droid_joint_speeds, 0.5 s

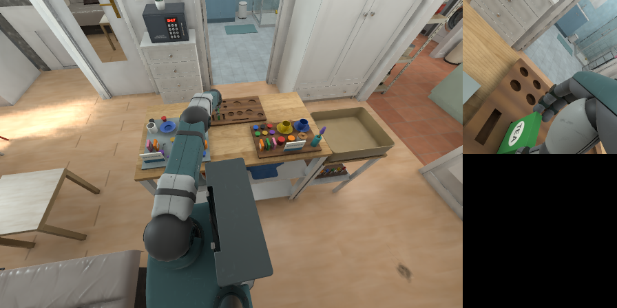R joints 105 76 45 19 -10, -140 -762 882, -12 -4 -99, -12 -99 6, 48, tips 15 15 124, 21 78 126, 4 77 125. Torso joints 700. Base. Head -100 56. Camera -73 103 1641, -10 -56 -82, -98 18 0

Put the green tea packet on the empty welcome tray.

[0.00, 0.02, 0.00, -0.01, 0.00, 0.53, 0.000, 0.000, 0.000, 0.000, 0.000, 0.000, 0.000, 0.000, 0.000, 0.000, 0.000, 0.000, 0.000, 0.00, 0.00]
